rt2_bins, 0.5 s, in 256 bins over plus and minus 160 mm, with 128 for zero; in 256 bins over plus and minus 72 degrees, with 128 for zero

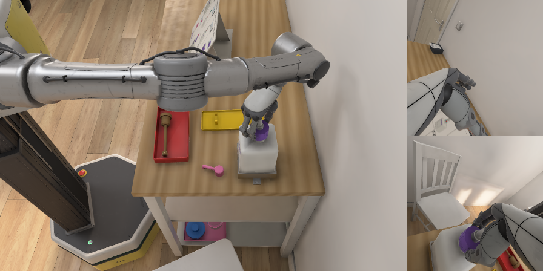R 652 -342 194, 0 0 -100, -93 -36 0, 45, tips 14 20 134, 26 81 135, 8 81 135, -11 46 60. L 609 174 449, 51 -79 -34, -78 -59 19, 104, tips 9 10 133, 25 -112 135, 7 -113 135, -11 -113 131. Base. Camera 379 -828 927, 13 57 -81, 95 -32 -8

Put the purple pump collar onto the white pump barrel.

0 128 128 128 129 128 99 136 126 99 136 131 144 131 129 144 132 128 128 128 128 128 128 128 128 128 0 128 128 128 128 128 128 128 128 128 128 128 128 128 128 128
